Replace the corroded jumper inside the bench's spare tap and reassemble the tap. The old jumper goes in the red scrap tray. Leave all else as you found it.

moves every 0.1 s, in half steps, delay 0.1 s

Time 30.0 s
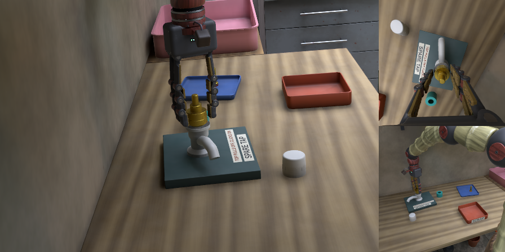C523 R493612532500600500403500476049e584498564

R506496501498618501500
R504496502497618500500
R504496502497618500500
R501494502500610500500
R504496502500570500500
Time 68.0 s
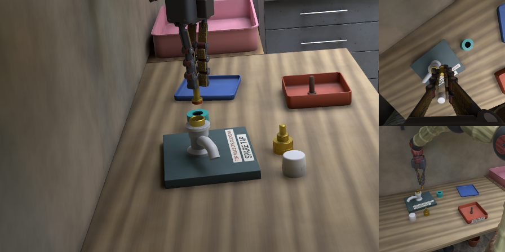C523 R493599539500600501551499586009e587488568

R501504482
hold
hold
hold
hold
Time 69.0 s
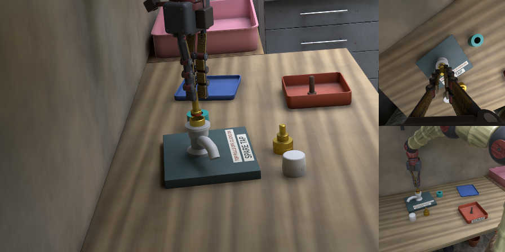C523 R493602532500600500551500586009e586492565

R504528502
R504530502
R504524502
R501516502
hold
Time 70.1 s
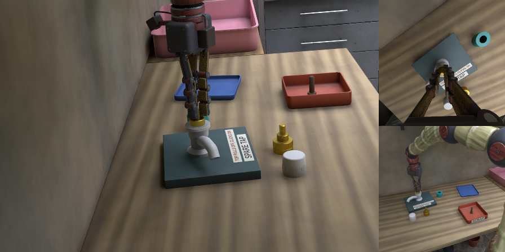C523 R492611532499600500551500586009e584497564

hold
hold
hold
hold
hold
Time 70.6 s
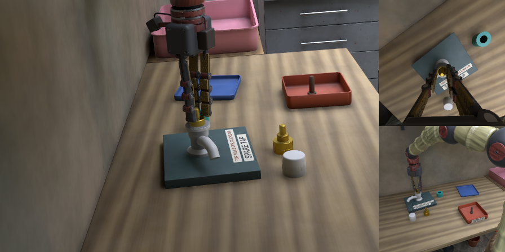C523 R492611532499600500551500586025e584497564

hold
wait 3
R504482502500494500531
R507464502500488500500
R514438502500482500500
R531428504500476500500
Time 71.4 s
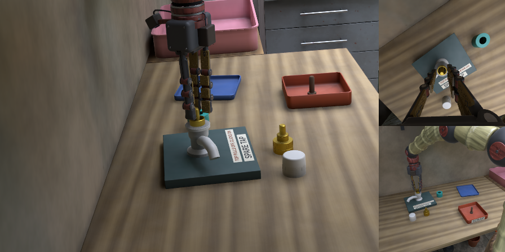C523 R493610532500600500549500587031e585495564

R561442506500472500500
R590470508500472500500
R607500511500474500500
R606518509500474500500
R601534510500472497500
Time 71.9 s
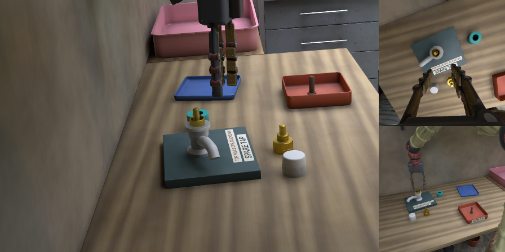C523 R509599534499600500526501596058e596476566

R596542509500472497500
R589548510502472499500
R576548507502474499500
R552542505502480499500
R528532504500486500500
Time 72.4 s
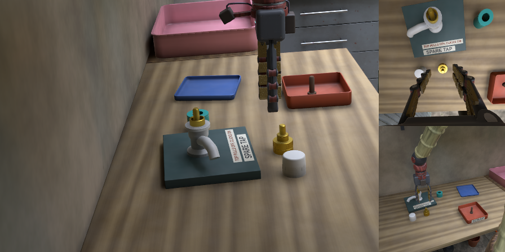C523 R532610536499600500502500600062e604469566

R511516504500492500500
hold
hold
hold
R506508501
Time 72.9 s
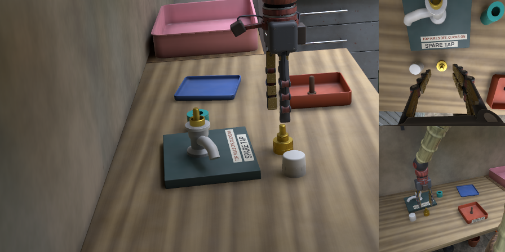C523 R535615536499600500495500600062e604470565

R506522501
R506540501
R503550500
R503558500
R503556500
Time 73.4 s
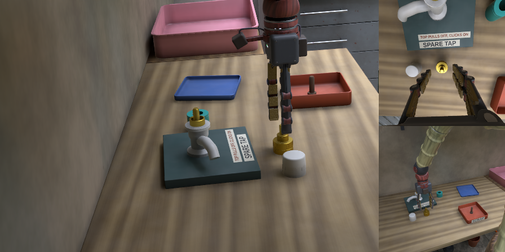C523 R536623536500600500495500600062e602475564

R501544502
R502530503
R504514502
hold
hold
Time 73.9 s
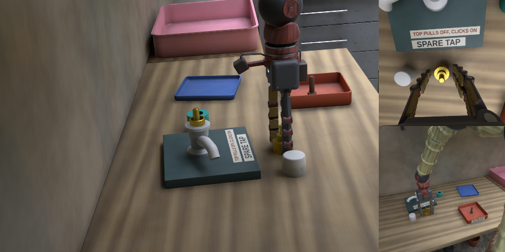C523 R536634536500600500495500600062e598482562

R501494502500500500460
R501496502500500500460
R501496502500500500460
hold
R503496500498500501460
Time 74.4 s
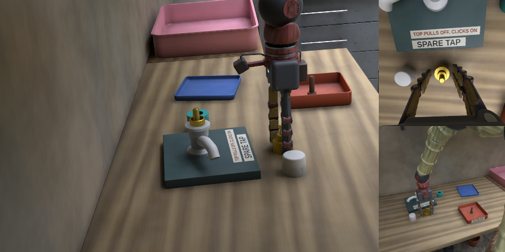C523 R536634536500600500495500600059e598482562

R503496500498500501460
R504496502500500500460
hold
R501496502
hold
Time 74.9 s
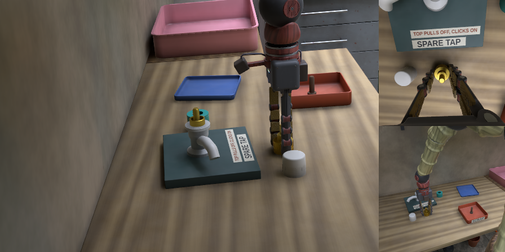C523 R536634536500600500495500600039e598482562

hold
hold
hold
hold
R503480500
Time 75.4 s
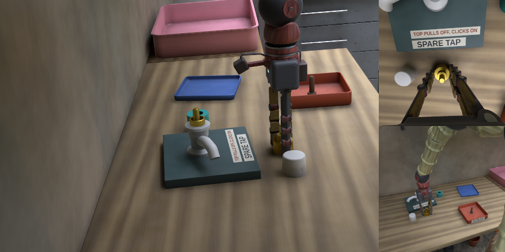C523 R536634536500600500495500600038e598482562

R503460500500498500500
R500428500
R497406502500498500500
R474394500500498500500
R449400496
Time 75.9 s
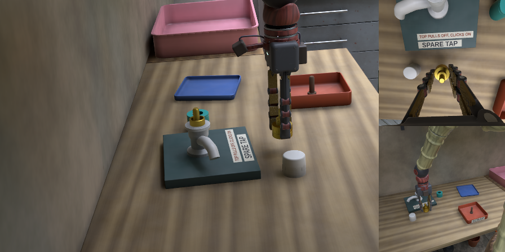C523 R535622536499600500494500600038e602474564

R422416495500496500500
R407434494500496500500
R398450493
R395460493500498500500
R398472493
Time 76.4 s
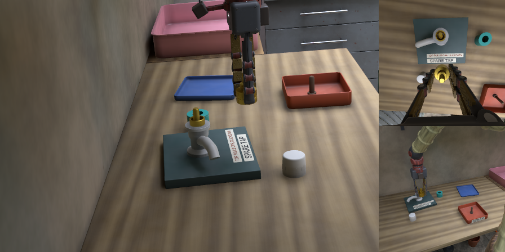C523 R516603534500600500492500600038e598475566

R407484494500498503500
R431498496
R458506498498498504500
R484504499
R497496500
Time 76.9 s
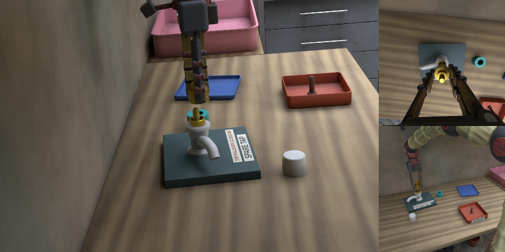C523 R495601532501600500490500600038e587490565

hold
R504496502
hold
hold
hold
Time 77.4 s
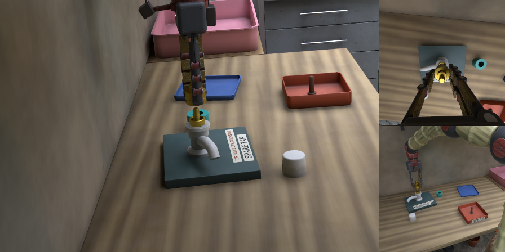C523 R493602532499600500490500599038e587491565

R504496502
hold
hold
hold
R502502503
R502510503
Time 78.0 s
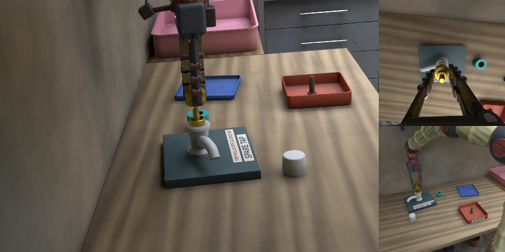C523 R493602532499600500490500599038e586491565

R504518505
R504520502
R504520502
R503522500
R504518502
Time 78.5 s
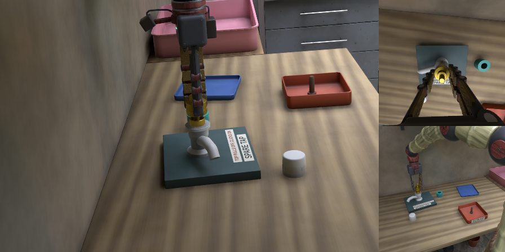C523 R493608533500600500490500599038e585494565

R504516502500508500500
R504504502500546500500
R504500502500588500500
R504498502497612500500
R505498504497618500500
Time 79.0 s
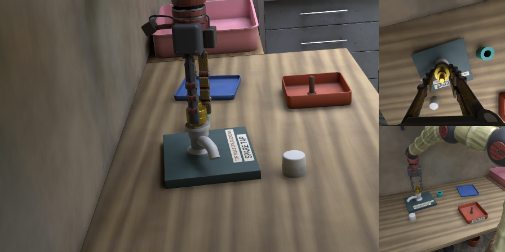C523 R493611532499600500530500595038e585496564

R505498504497618500500
R505498504497618500500
R505498504497618500500
R506498505497618500500
R506498505497618500500
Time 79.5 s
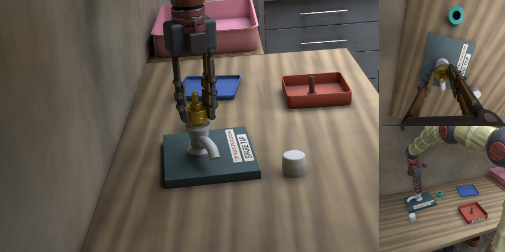C523 R493612532500600500597500523038e584497564

R506498505497618500500
R508498504497618500500
R508498504499618498500
R508498504499620498500
R508498504499620498500
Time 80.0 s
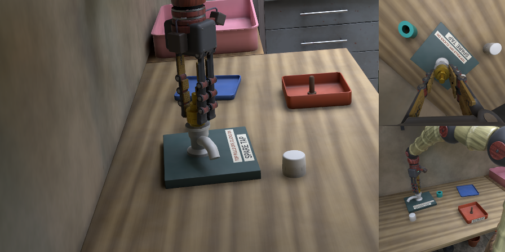C523 R493612532499600500569501428038e585496564

R508496504498618497500
R510496503498618497500
R510496503496618498500
R508498501496618498500
R508498501496618498500
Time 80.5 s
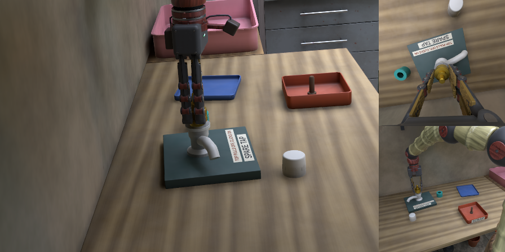C523 R493612533499600501472500404038e585496564

R508498501496618498500
R508498501494618499500
R508498501496618501500
R506496501496618501500
R506496501497618500500
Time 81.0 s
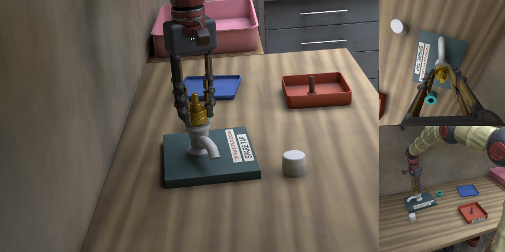C523 R493612533500600501403500476038e584497564

R506496501497618500500
R506496501498618501500
R506496501497618500500
R506496501497610500500
R504496502497572500500
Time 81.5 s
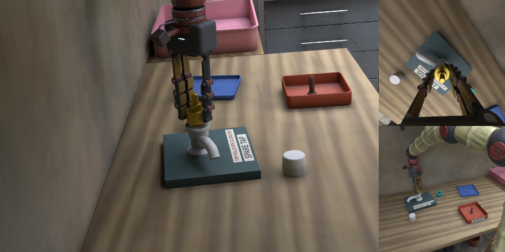C523 R493612533499600500430500571038e585497564

hold
R504496502
hold
R504498502499500498511
hold
hold
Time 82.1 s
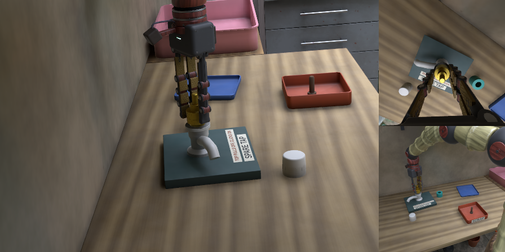C523 R493612532499600500447499585038e585497564

hold
hold
hold
R504494502500492500500
R504494502501456502500
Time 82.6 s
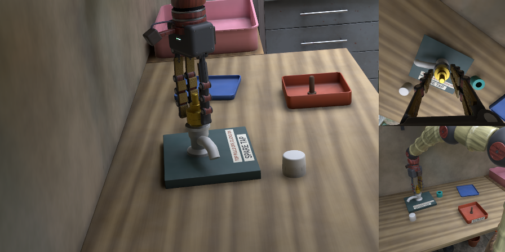C523 R493612533500600500447500585049e584497564

R504494502501414502500
R504496502501390502500
R503496500501386502500
R503496500501386502500
R503494500500386500500
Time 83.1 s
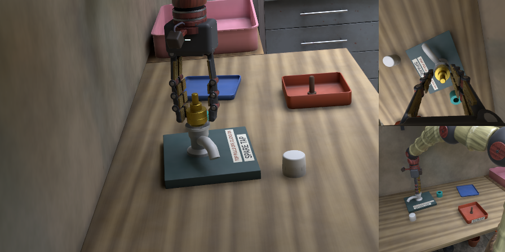C523 R493612533499600500405499530049e585497564

R504494502500386500500
R502496503501386502500
R504496502501386502500
R504496502501386502500
R504494502501386502500
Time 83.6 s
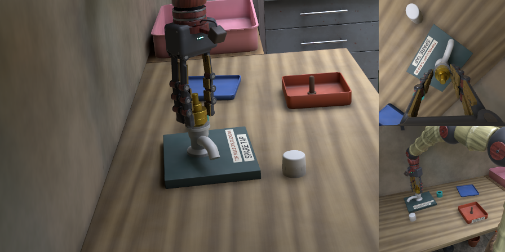C523 R493612533500600500424499436049e584497564

R502496503501386502500
R501494502503386500500
R504496502503386500500
R503496500501386502500
R504496502501386502500
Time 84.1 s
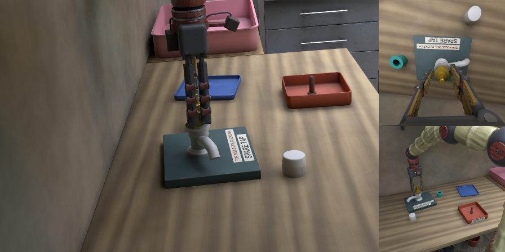C523 R493612533500600500514500401049e584497564

R504494502501386502500
R504494502501386502500
R504496502501386502500
R503496500501386502500
R503496500503386500500
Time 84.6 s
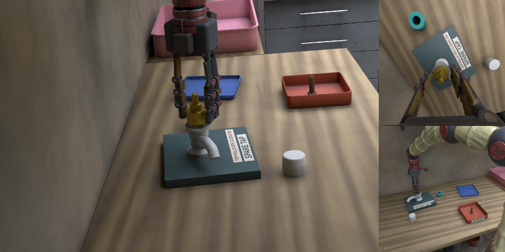C523 R493612533499600500595501469049e585496564

R503494500503392500500
R504496502500430500500
hold
R505496504500496500500
R502494503500500500460
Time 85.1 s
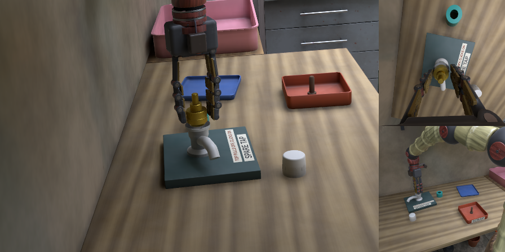C523 R493612533500600500596500529049e584497564

R503494500500500500460
R503496500500500500460
hold
R504496502500500500460
R505496504500502500461
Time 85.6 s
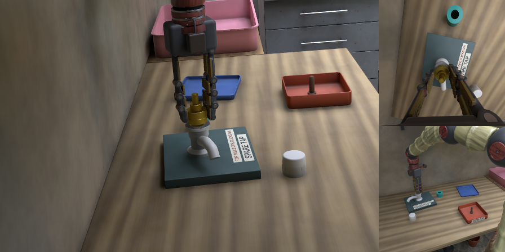C523 R493612532500600500596500530039e584497564

hold
hold
hold
hold
hold
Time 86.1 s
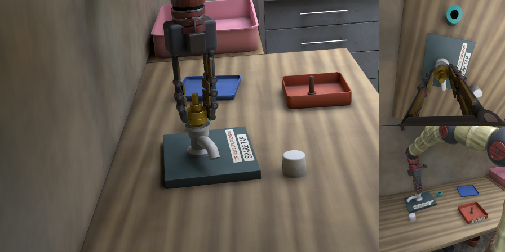C523 R493612532500600500596500529038e584497564

hold
R505496504500544500500
R505496504499590498500
R505496504497612500500
R505496504497614500500
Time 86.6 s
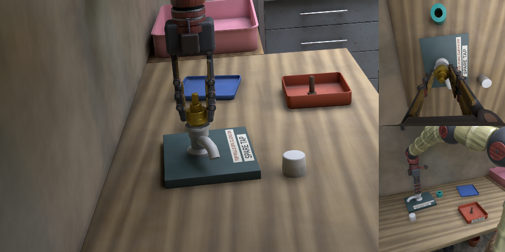C523 R493612532500600500600500500038e584497564

R507496502499616498500
R507496502499616498500
R507496502499616498500
R507496502499616498500
R507496502498616497500
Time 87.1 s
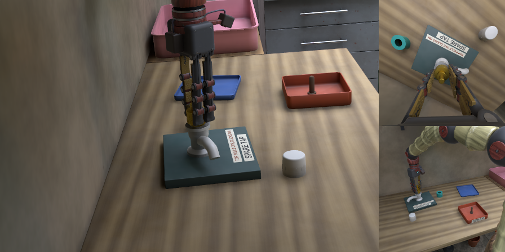C523 R493612532499600500545501411038e585496564

R507498502496616498500
R507498502496616498500
R507498502496616498500
R507498502496616498500
R507498502497616500500
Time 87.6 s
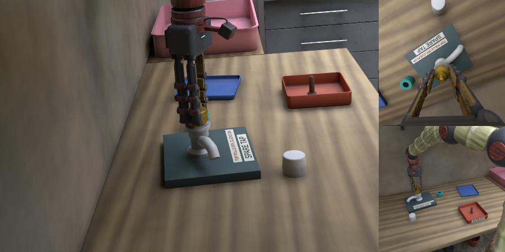C523 R493612532500600501448501415038e584497564

R507498502497616500500
R507498502496614501500
R507498502496614501500
R507498502497616500500
R507498502497616500500
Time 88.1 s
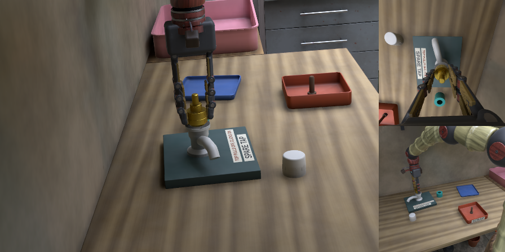C523 R493612533500600500401500488038e584497564

R507498502497616500500
R506498501497616500500
R506498501499608498511
R506498501499570498500
R506498501499530498500
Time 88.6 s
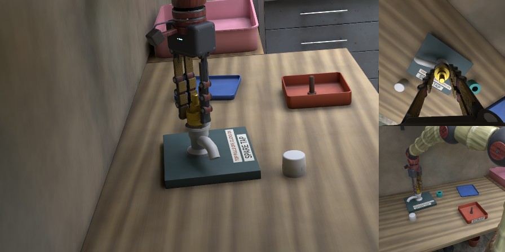C523 R493612533499600500442499581038e584497564

hold
hold
R504496502
hold
hold
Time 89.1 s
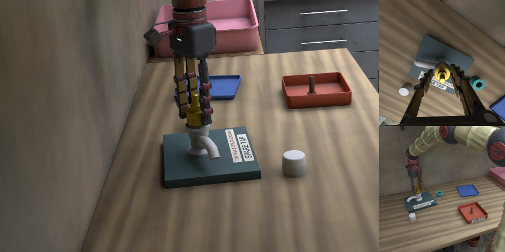C523 R493612532500600500447500585049e584497564

R504496502500492500500
R504496502501456502500
R504496502501414502500
R503496500501390502500
R503494500501386502500
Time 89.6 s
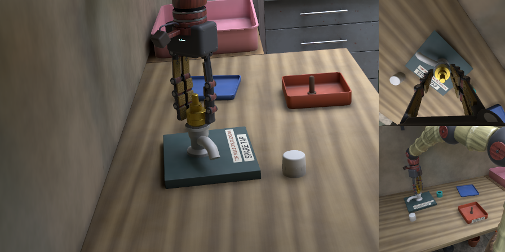C523 R493613533500600500424500565049e584497564

R503496500501386502500
R504496502500386500500
R502496503500386500500
R502494503501386502500
R504496502501386502500
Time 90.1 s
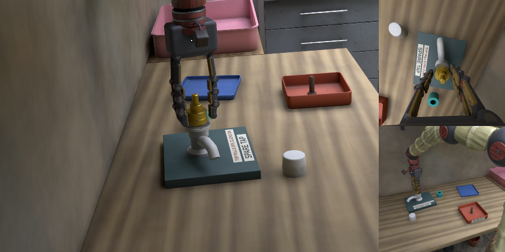C523 R493612532500600499408500461049e584497564

R504496502501386502500
R504496502501386502500
R502496503501386502500
R504496502503386500500
R503496500501386502500
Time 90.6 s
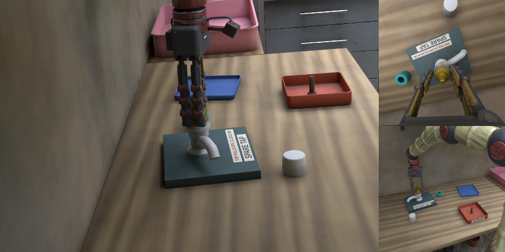C523 R493613533500600500484500401049e584497564

R503496500501386502500
R504496502501386502500
R504494502501386502500
R504496502501386502500
R502496503501386502500
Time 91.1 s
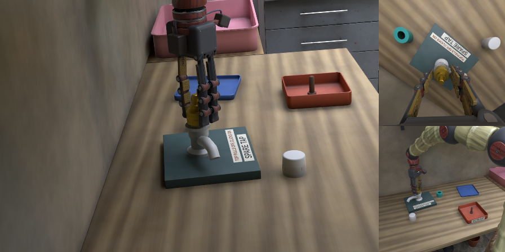C523 R493613532500600500575500434049e584497564

R501496502501386502500
R503496500501386502500
R504496502501392502500
R504496502501430502500
R504494502500472500500
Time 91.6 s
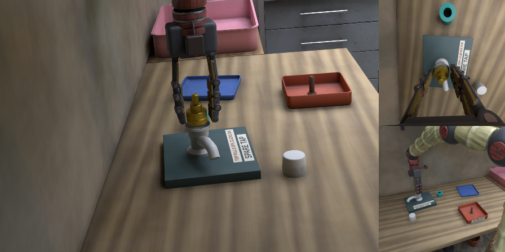C523 R493613533500600500597500524049e584497564

hold
R503496500500500500460
R501496502500502500460
R504496502500502500460
hold
